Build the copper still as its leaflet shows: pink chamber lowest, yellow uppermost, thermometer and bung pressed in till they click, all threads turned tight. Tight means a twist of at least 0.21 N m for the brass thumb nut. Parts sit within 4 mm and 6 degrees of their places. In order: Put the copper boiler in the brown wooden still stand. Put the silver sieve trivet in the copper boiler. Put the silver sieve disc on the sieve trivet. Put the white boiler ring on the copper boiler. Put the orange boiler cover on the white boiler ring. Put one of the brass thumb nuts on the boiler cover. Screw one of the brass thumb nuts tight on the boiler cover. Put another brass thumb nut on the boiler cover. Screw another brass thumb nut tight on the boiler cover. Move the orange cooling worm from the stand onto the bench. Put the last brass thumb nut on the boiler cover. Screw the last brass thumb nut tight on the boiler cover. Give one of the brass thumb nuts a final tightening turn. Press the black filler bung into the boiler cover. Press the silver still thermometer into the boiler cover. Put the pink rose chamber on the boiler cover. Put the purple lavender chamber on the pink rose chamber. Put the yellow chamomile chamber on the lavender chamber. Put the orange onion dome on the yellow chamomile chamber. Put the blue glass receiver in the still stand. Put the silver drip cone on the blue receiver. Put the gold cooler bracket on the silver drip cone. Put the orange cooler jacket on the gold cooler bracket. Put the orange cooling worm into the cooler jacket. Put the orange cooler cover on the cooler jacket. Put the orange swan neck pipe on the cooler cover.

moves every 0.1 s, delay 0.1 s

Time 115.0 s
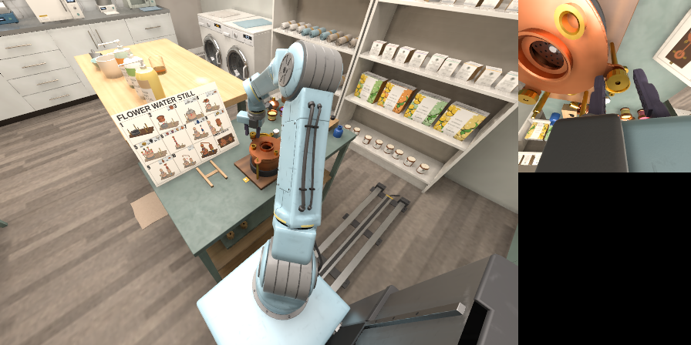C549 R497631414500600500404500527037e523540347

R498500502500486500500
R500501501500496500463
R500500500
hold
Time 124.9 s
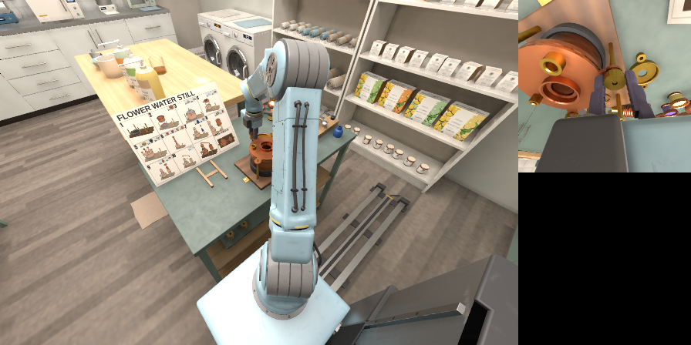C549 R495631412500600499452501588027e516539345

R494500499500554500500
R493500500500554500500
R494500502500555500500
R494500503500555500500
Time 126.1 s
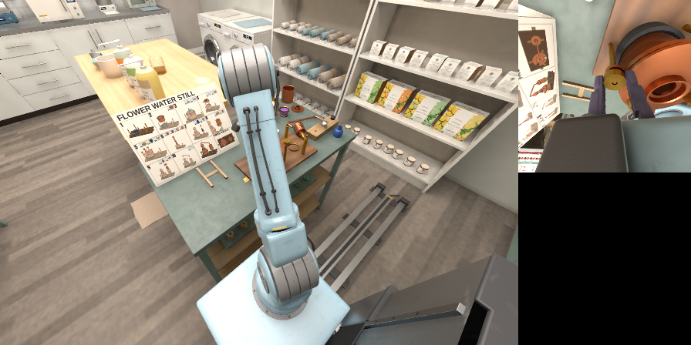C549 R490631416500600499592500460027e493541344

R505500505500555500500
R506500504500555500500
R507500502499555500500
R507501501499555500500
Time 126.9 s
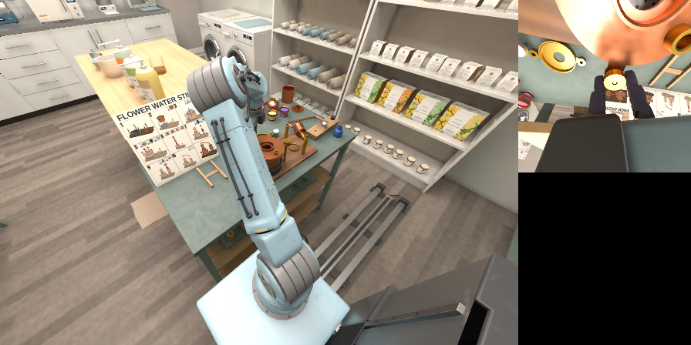C549 R495631418500600500450499414027e478548345

R503500497499533500500
R503500497499532500500
R502500497500531500500
R502500496500531500500
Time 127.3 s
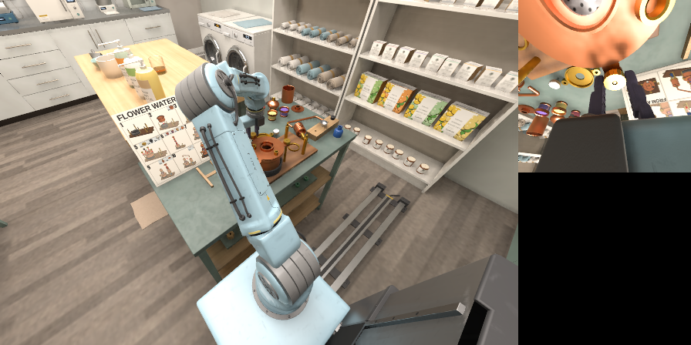C549 R496631417500600499413500451027e472550345

R501500496500531500500
R501501496499530500500
R500501498499520500500
R500501499500508500500
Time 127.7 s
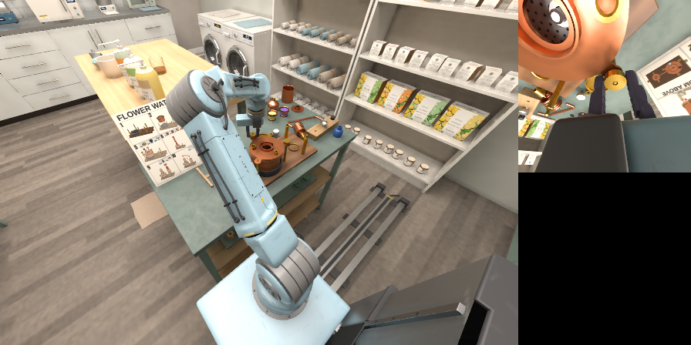C549 R496631415500600499400500495027e467554344

hold
hold
R500501499500508500500
R500501498500514500500
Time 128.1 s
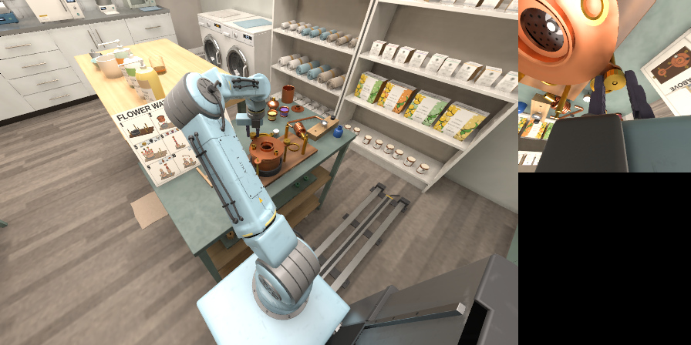C549 R496631415500600500400500502026e466554344

R500501499500510500500
hold
hold
R500500499500509500500
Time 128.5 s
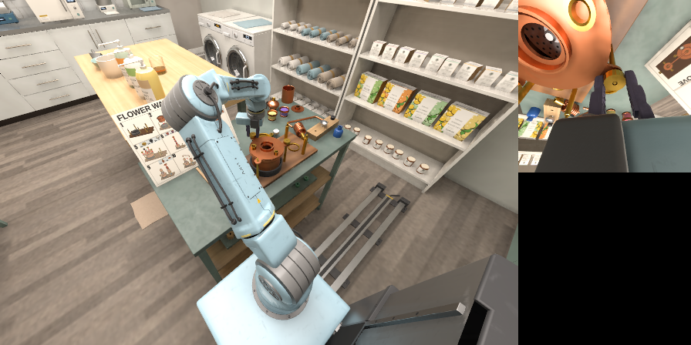C549 R496631415500600500401500515026e464555344

R500500498499515500500
R500500499500511500500
R500500500500505500500
hold
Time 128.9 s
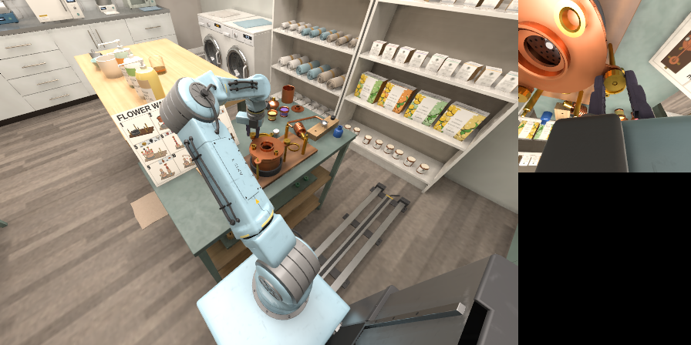C549 R496631414500600500404500528026e462557344

hold
R500500500500501500511
hold
hold
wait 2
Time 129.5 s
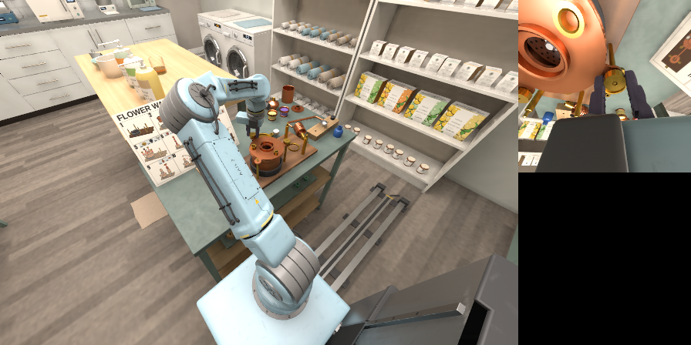C549 R496631414500600499404500529027e462557344

hold
hold
hold
R500497500
R501490499
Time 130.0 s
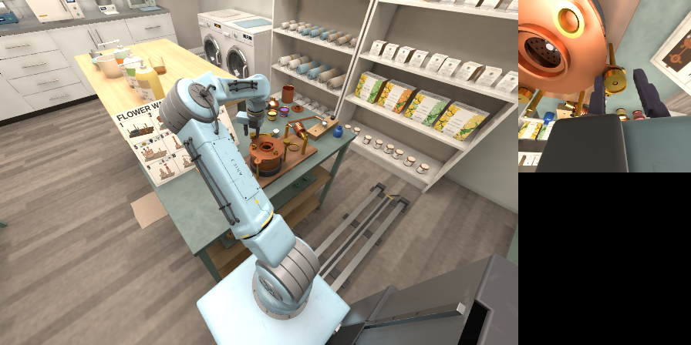C549 R496631414500600499404500529037e462557344

R505484501501500500526
R510483506501498500500
R519486514502496500500
R531492523504494500500
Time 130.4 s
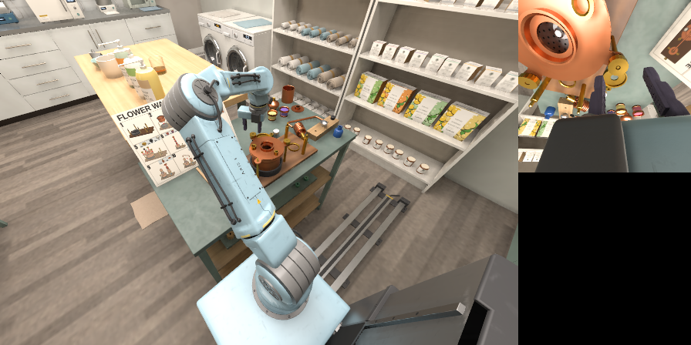C549 R499625416500600501404500527056e465554343

R539498530506492501500
R542502532506492501500
R543503532506492500500
R543505532506492500500
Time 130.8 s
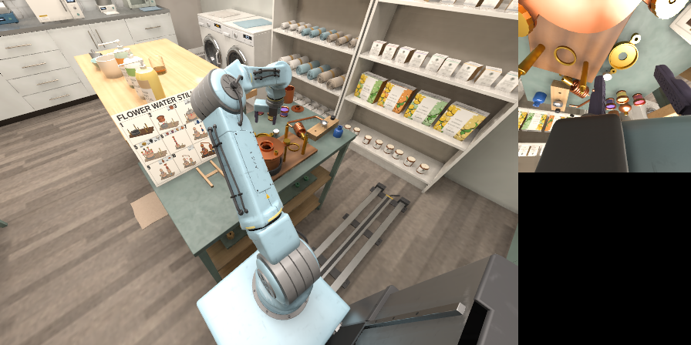C549 R516624429498600508401497516063e476556353

R542507532506492500500
R541507532506492500500
R541509531506492499500
R542511531506492499500
